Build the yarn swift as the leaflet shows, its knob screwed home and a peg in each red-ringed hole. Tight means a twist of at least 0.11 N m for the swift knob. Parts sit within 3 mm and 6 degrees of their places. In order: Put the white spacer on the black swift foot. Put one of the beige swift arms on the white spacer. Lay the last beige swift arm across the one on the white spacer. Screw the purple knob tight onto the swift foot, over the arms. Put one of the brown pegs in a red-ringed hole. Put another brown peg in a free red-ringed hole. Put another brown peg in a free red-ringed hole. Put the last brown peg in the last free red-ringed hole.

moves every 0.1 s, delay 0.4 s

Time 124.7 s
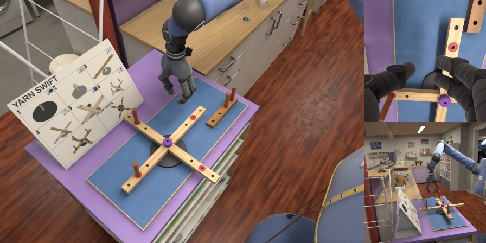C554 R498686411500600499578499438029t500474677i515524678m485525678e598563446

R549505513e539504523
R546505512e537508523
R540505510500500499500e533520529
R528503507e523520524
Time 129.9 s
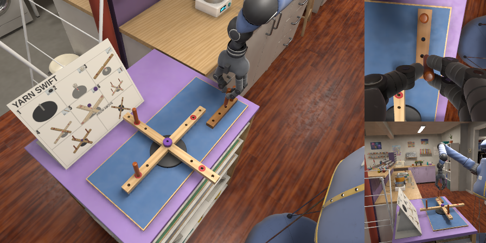C554 R543688414500600500578500438003t500487677i515511678m485514678e631565467

R487494450e468497476
R487495450500500499500e467498474
R486497450e466499473
R486499450e467501473
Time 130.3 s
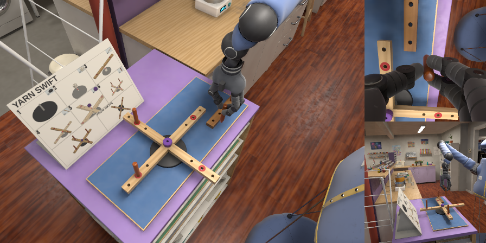C554 R536686393501600500578499437003t500487677i515511678m485514678e615560456

R487501451499500500500e469502473
R488503455e471504474
R489503461e475505477
R493502471499500500500e482505484
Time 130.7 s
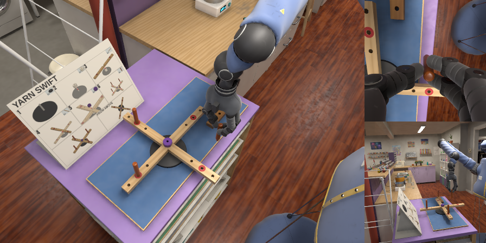C554 R530684371503600501578499437003t500487677i515511678m485514678e600558443

R496501483
R499500492
hold
hold
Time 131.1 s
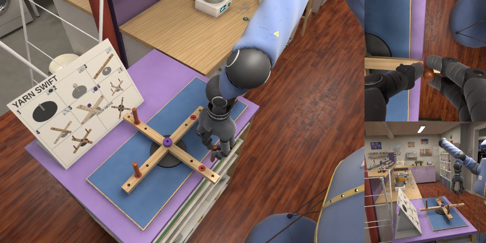C554 R524685352503600501578498437003t500487677i515511678m485514678e587558430

hold
R495500500
R490500502
R487501503
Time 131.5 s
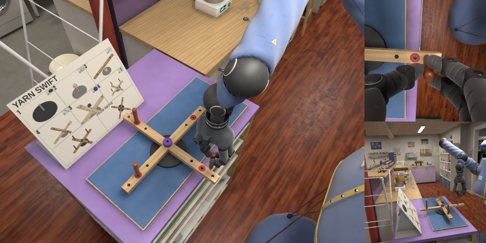C554 R523686347503600500578498437003t500487677i515511678m485514678e584559428

R486502503
R490503502
R495503501
R499502500
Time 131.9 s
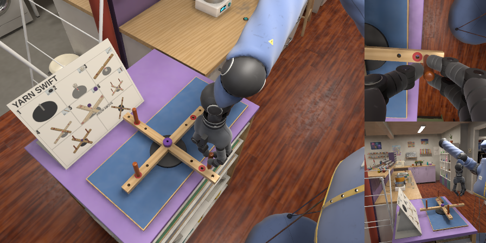C554 R520686348503600500578498437003t500487677i515511678m485514678e583559428

hold
R500500498
hold
hold
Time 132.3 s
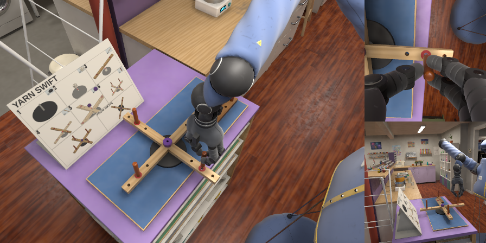C554 R516688350503600500578497437003t500487677i515511678m485514678e581561427

hold
R501500498
R501501498
R500503499
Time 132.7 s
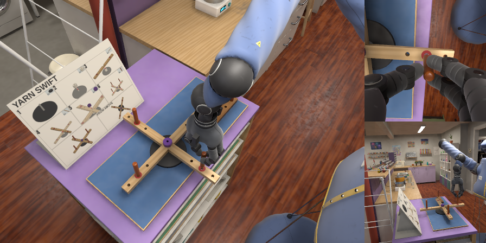C554 R516688350503600500578498437003t500487677i515511678m485514678e581561427

R500504499
R500506498
R500507498
R501506499
R501505499
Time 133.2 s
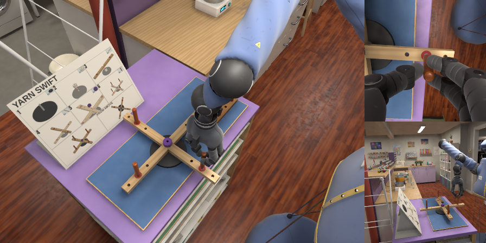C554 R516689350503600500578498437003t500487677i515511678m485514678e580562427

Re498500498
hold
hold
hold
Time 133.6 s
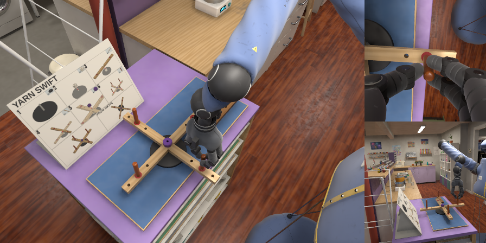C554 R516693350503600500578498437003t500487677i515511678m485514678e579564428

hold
hold
R500499499
hold
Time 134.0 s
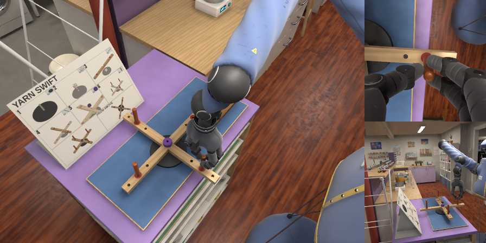C554 R516693349503600500578498438003t500487677i515511678m485514678e579563427

hold
Rm500498499
Rt500501500m500499500
Rt500499500i500501500m500501500
Rt500498500i500503500m500502500
Rt500496500i500504500m500504500
Rt500495500i500505500m500505500
Rt500489500i500512500m500511500
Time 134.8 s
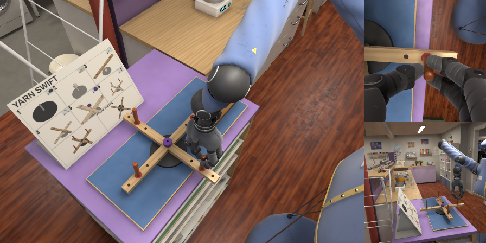C554 R516693350503600500578498437004t500487677i515511678m485514679e579563427

Rm500508500
hold
Ri500503500
hold
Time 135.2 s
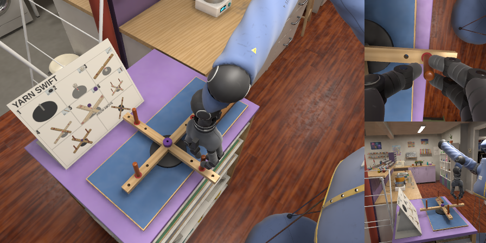C554 R516693350503600500578498437011t500483677i515515678m485518679e579563427

hold
R500493499
R500485499
R501475499
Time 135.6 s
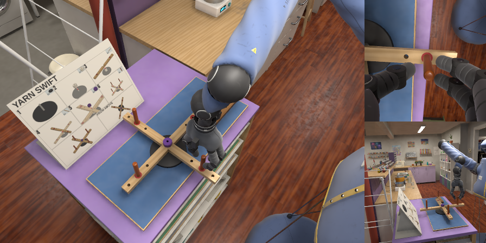C554 R516693350503600500578498437029t500474677i515525678m485525679e579563427

R502469500
R505477507
R509490519e517494512
R514499533
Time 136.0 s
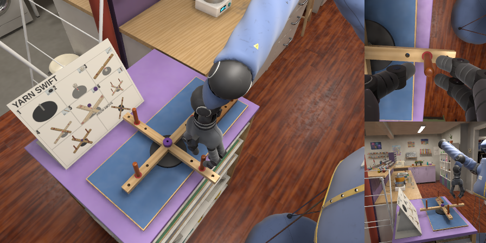C554 R516689350503600500578498437029t500474677i515525678m485525679e580562427

R519503543
R522505547
R522506548501500501500e532504533
R521505547e534503531
